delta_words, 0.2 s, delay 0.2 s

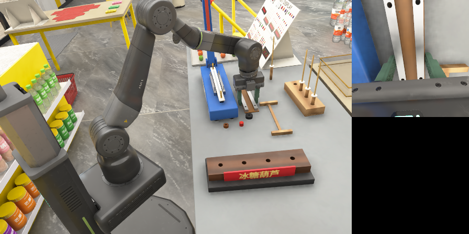R 204 651 911, 0 100 0, 100 0 2, 55. Base. Camera 664, -9 60 79, 99 15 0

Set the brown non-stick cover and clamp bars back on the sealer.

R left 1 up 12 tipaway 0 close 10
